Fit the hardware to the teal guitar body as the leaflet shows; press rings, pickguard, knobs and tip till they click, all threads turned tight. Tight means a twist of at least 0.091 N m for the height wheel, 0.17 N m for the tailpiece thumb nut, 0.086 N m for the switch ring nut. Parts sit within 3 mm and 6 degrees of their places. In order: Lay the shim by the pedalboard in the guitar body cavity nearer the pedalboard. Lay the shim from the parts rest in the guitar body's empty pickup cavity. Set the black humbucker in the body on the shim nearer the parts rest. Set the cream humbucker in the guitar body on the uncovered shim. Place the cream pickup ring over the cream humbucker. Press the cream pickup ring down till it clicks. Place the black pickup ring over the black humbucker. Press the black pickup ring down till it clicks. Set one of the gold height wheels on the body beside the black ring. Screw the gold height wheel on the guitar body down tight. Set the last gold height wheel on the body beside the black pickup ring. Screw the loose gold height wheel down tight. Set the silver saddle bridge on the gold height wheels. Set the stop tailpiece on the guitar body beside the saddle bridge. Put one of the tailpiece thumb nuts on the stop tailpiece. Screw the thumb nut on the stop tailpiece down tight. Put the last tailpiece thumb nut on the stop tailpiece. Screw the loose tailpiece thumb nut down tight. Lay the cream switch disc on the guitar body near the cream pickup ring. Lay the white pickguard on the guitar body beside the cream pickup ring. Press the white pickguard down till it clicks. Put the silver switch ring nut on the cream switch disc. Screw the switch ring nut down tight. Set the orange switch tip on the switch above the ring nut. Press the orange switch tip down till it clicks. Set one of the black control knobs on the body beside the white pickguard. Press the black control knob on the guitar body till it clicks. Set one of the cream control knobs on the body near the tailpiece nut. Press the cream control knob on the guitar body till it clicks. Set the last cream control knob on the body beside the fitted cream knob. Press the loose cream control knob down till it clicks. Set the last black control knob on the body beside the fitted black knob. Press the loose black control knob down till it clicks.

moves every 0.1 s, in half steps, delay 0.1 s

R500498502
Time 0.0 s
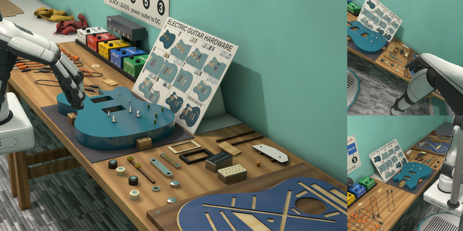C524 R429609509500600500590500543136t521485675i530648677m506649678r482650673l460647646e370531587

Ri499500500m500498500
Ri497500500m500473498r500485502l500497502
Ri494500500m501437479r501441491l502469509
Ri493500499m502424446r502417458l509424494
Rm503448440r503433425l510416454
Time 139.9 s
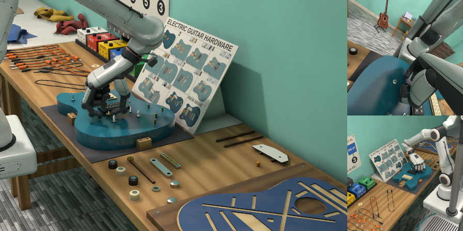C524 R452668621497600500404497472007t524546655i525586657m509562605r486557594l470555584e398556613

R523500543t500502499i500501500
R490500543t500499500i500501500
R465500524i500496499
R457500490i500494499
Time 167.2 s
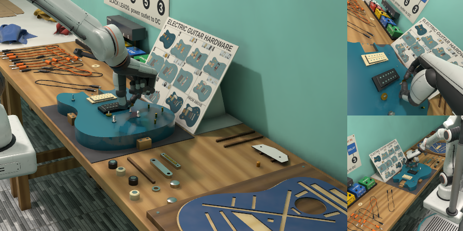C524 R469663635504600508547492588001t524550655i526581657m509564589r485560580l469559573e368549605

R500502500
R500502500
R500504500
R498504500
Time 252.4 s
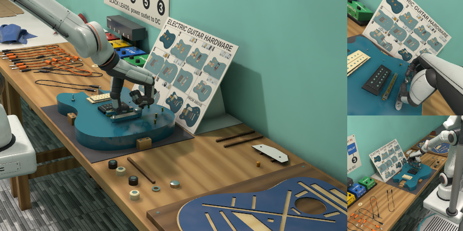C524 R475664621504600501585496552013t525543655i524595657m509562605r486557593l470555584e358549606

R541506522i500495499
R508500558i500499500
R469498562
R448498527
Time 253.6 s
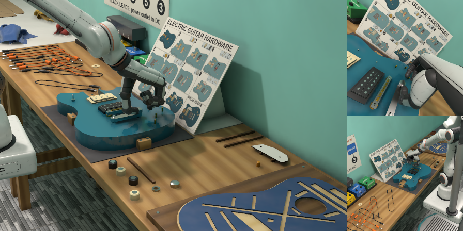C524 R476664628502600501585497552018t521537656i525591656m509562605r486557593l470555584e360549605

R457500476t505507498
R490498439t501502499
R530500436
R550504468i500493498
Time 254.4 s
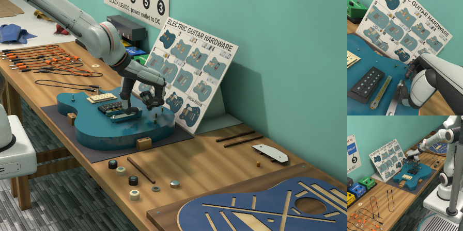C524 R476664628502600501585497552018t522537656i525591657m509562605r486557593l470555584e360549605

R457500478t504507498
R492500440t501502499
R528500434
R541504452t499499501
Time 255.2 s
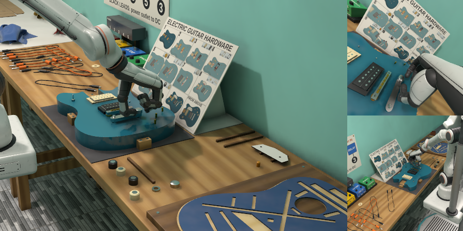C524 R477665623504600502586496551012t524542654i525591656m509562605r486557593l470555584e361549605

R489500518
R494500511
hold
hold
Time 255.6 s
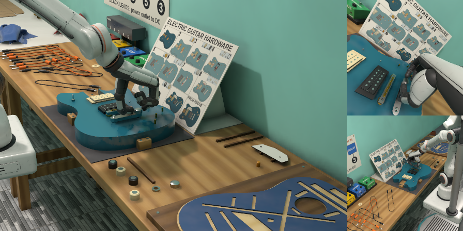C524 R475665625504600502586496551013t524542654i525591656m509562605r486557593l470555584e359549605

hold
Rt500505500i500496500
hold
Ri501495500
Rt500498500i500499500
Rt501507497i502492496m500500498r500501498l501500498
Rt502517492i503483491m500499495r500500496l501501496
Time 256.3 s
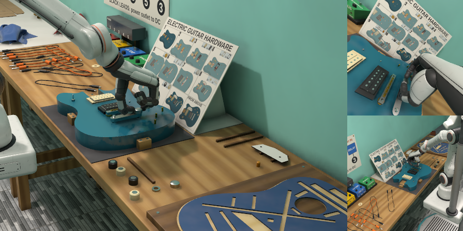C524 R475665625504600502586496551008t524545654i525588657m509562605r486557593l470555584e359549605

Rt503523489i504477487r500500496
Rm500500495r500500496l501501496
R498498500t503524489i501477488m500500495r500500496l501501497
Rt506525488m500500496r500501496l501501497
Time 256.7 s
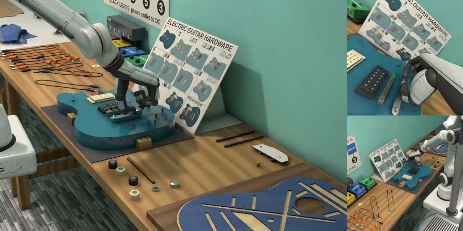C524 R475665625504600502586496551002t521548654i536582655m509561598r486557588l470557579e359549605

Ri497478487m500500496r500501496l500501497
Rt505525487m500500496r499501496l500500497
Rm500500496r499501496l500501497
R499502496500502500500m500501497l500501497
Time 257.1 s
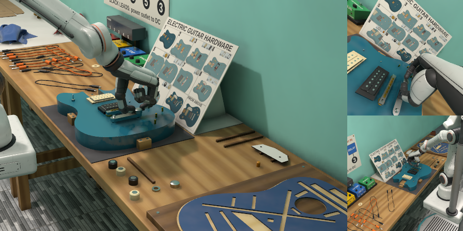C524 R475665626504600502586496551004t525548655i525585657m509561593r486558583l470558575e359549605

R499500496500508500500
R499500496500516500500m500502498r500502498l500501498
R499502496500526500500
R499502496500530498500
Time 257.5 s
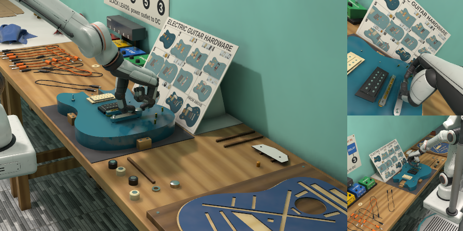C524 R475665626503600502590496544005t525548655i525585657m509563590r486559580l469559572e356550605

R497502495500528498500
R497502495500526500500
R499502496500522500500
R497502495500520500500
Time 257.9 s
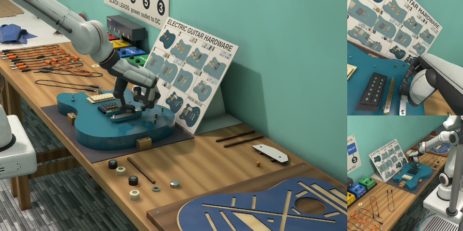C524 R475665626504600501597496525005t526548655i525585657m509564589r486560580l469559572e353550604

R497502495498520498500
R496502497498518498500
R496502497500518500500
R497502495500520500500
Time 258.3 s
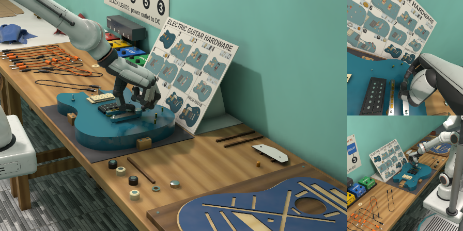C524 R475665626504600500599496511005t526548655i525585657m509564589r486560580l469559572e352550603

R497502495500522500500
R496502497500524500500
R497502495500528500500
R497502495500534500500
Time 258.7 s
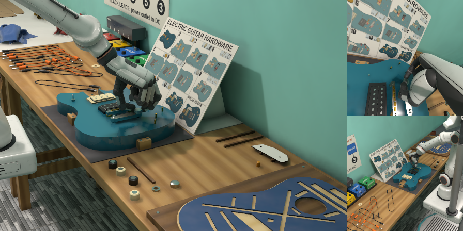C524 R475665626504600500600496494005t526548655i525585657m509564589r486560580l469559572e353550602

R496502497500540500500
R496502497498548498500
R496502497498554498500
R496502497500558500500
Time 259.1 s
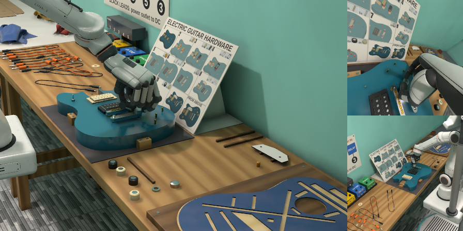C524 R475665625504600498593495463005t526548655i525585657m509564589r486560580l469559572e358549603

R496502497500558500500
R496502497498558500500
R494502499500558502500
R494502499500556502500
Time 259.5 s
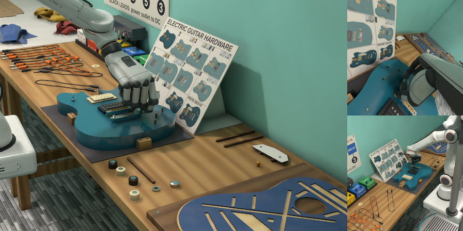C524 R475665625504600497569495428005t526548655i525585657m509564589r486560580l469559572e369549608

R494502499500558502500
R494502499500558500500
R494502499500558500500t500525487i505476485r499501499
R494504499498558502500
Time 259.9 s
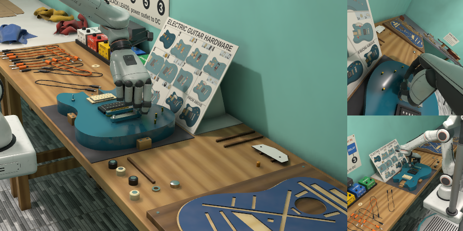C524 R475665625502600496533496406005t526548655i525585657m509564589r486560580l469559572e381552615

R494504501500558502500
R494504501500558502500
R494504501500558502500
R494504501500558502500
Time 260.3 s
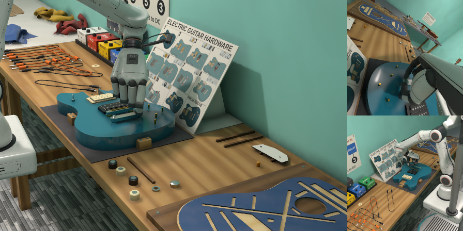C524 R476665625500600495490495401005t525548655i527585657m509564589r485561579l469560572e394556620

R494504501502558500500
R494504501502558500500
R494504501500558500500
R494504501500558502500
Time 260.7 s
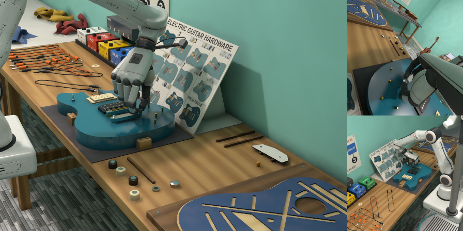C524 R476664625498600496450496413005t525548655i527585657m509564589r485561579l469560572e404560622

R494504501502558502500
R494504501502558500500
R493504503502558500500
R493504503502560500500
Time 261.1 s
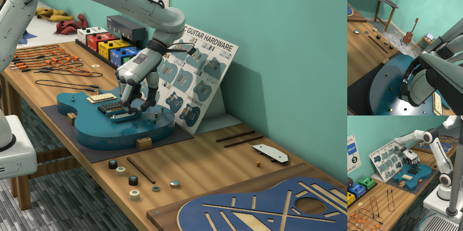C524 R475664625497600497419496442005t524548655i527585657m509564589r485561579l469560572e411564620

R493504503502558502500t503525486r500501500
R495504503502558502500
R495504503502560500500
R495504505502558500500
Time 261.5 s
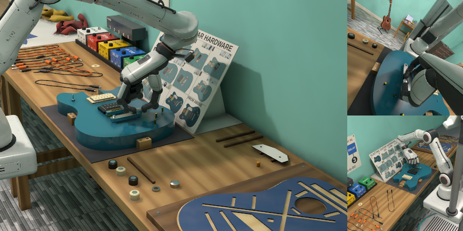C524 R475665625495600499402495481005t521548654i527585657m509564589r486561579l469560572e416567616

R495502505502558500500t508525487
R495502507502550500500
R497502508500534500500
R497502508500520500500
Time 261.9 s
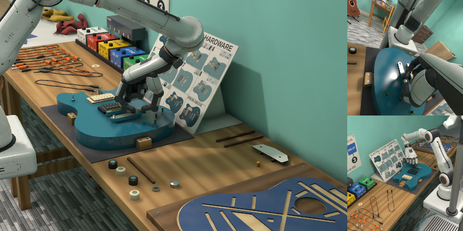C524 R475665624495600500402495518005t518548654i528584656m509564589r486561579l469560572e416567611

R498498502500500500500t512526487
hold
hold
hold
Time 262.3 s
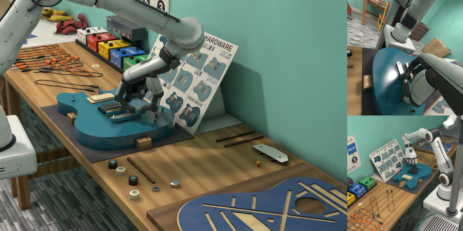C524 R475665624495600500402495519005t518548654i528584657m509564589r486561579l469560572e416567611

Rt513526486i502477486
R498498500500500500500
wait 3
Rt513526486i501477486
Rt508515493i500486492
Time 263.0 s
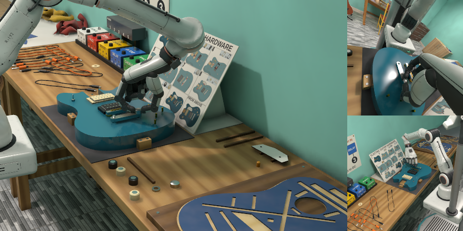C524 R475665625495600500402495518005t520548654i529584657m509564589r486561579l469560572e416567611

Rt501502499i501498499
Rt500499500i501500500
Rt499498500i501502500
Rt500498500i501503500
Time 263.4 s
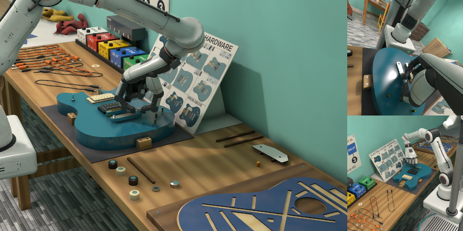C524 R475664624495600500402495518006t519546655i529585657m509564589r486561579l469560572e416566611

Rt500497500i501503500r501500500l499500500
Rt502495500i498505500m500499505r501499502l499499502
Rt503497500i497504500m500499508r500499506l501497508
Rt504499500i497503500m500500508r500495507l501498505
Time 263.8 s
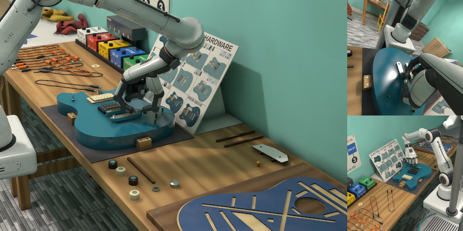C524 R475665624495600500402495519013t521542655i528590657m509563592r487560581l468559573e416567611

Ri497501500m500500509r499498508l502498507
Rm500499507r499500505l501499506
Rm500499506r500501505
Rr500500503
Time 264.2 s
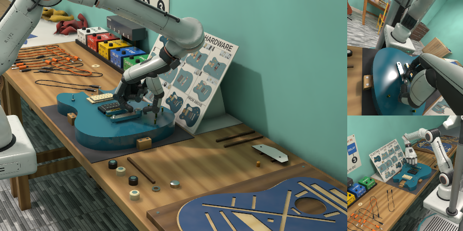C524 R475665624495600500402495519013t524542655i525591657m509562603r486558590l469556583e416567611

Rl501500501
Rr500499502
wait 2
R496498499500502500500
hold
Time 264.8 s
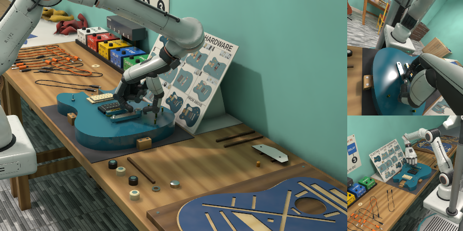C524 R475665624495600500402495519013t524542655i525591657m509562605r486557594l470556584e416566611

hold
hold
R498494500
R498486502
R498480502
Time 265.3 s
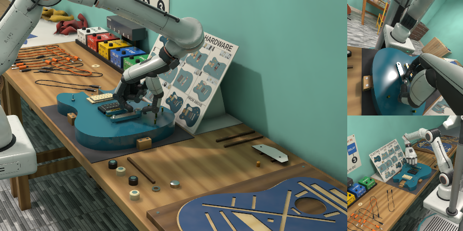C524 R475664624495600500402495520013t524542655i525591657m509562605r486557594l470556584e416566611

R498478498500498500500t500498500i499502500
R501482492500490500500
R505486483500480500500
R512490457500460500500
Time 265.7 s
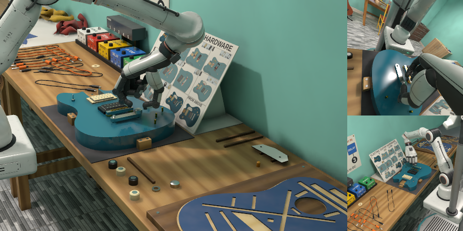C524 R475660623495600500401495514016t524540655i524593657m509562605r486557594l470556584e415566611

R520490430500442500500
R525494415498432500500
R527496407498426500500
R527496407498424500500
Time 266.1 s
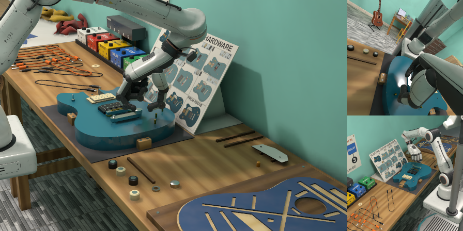C524 R480658609496600499404496472016t524540655i524593657m509562605r486557594l470556584e415566611

R529498408496422499500
R528500410496424497500
R526500411496424497500
R523498415496426497500
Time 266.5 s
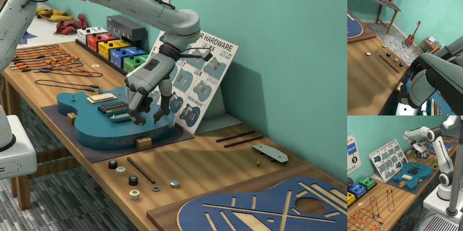C524 R487658589497600498435496424016t524540655i524593657m509562605r486557594l470556584e408561609

R522500421496430497500
R521502425496436497500
R521502429498438498500
R520504432498440498500
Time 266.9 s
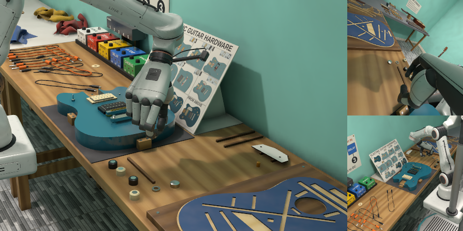C524 R492659572498600497481496402016t524540655i524593657m509562605r486557594l470556584e398556605

R518506434498442498500
R517508436496444497500
R517510436499446496500
R517516438499448496500
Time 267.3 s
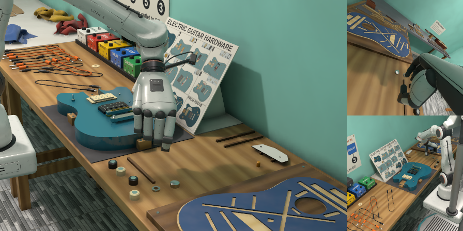C524 R496661558499600496524497403016t524540655i524593657m509562605r486557594l470556584e391554601

R517522440499448496500
R513530448499452496500
R512536455499456496500
R507540471499466496500
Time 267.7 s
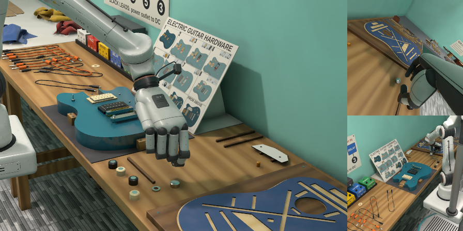C524 R500667546501600497558497418016t524540655i524593657m509562605r486557594l470556584e390554597

R503538482498474498500
R499530492500484498500
R501520496500490498500
R500510500
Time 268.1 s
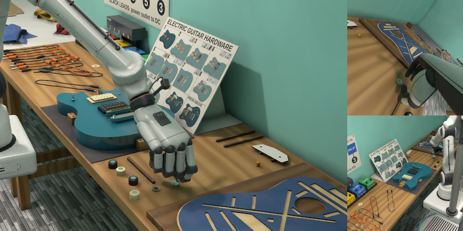C524 R501675543502600497571497430016t524540655i524593657m509562605r486557594l470556584e393555594

hold
R498498502500500498500
hold
hold
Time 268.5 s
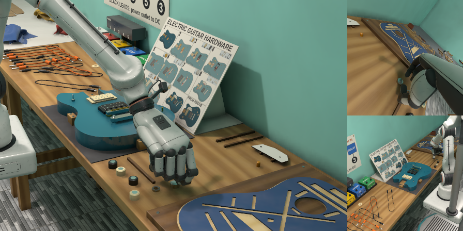C524 R501675543503600497572496431016t524540655i524593657m509562605r486557594l470556584e392555594

hold
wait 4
R502502502
R503504505
R503506507
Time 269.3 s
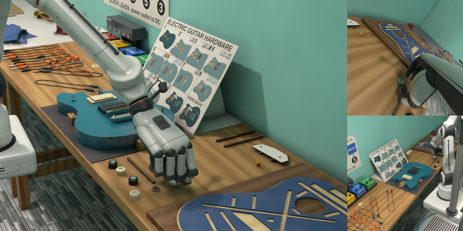C524 R502676543503600497572496431016t524540655i524593657m509562605r486557594l470556584e393555594

R503508505
R501510504
R501510504
R501508504
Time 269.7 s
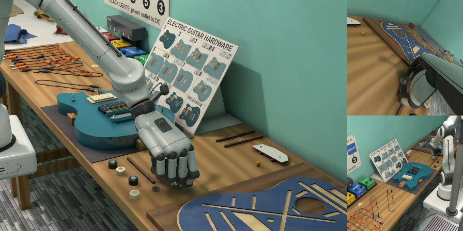C524 R503678544503600497572496431016t524540655i524593657m509562605r486557594l470556584e395555594

R502508502
R502508502
R502510502
R500510502
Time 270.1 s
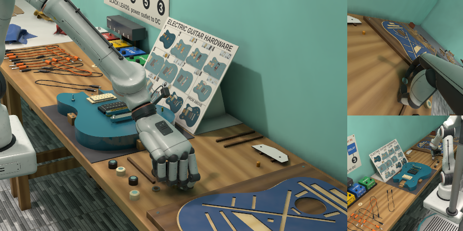C524 R503681544503600497572496431016t524540655i524593657m509562605r486557594l470556584e396556593

R500510502
R498498502
Rt501501501
hold
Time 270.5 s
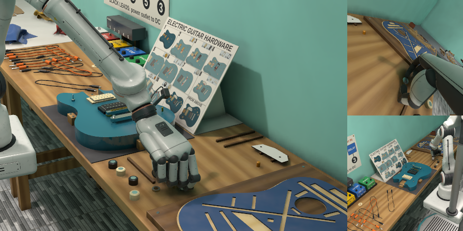C524 R503681544503600497572496431016t524540655i524593657m509562605r486557594l470556584e396556593

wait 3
Rt501504500i501495500
hold
Rt500504500i501494500
Ri501495500
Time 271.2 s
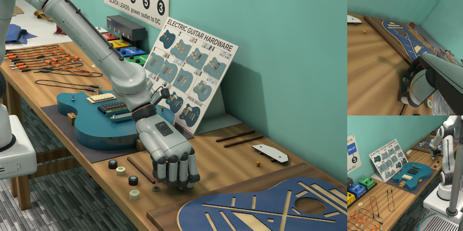C524 R503681545503600497572496431010t525544655i525589657m509562605r486557594l470556584e396556593

R500500500t500502500i501495500
Rt500498499i500499499
Rt500501498i500498498m500500498r500500498l500500499
R498502502t500504498i500496497m500499495r500500496l500500496
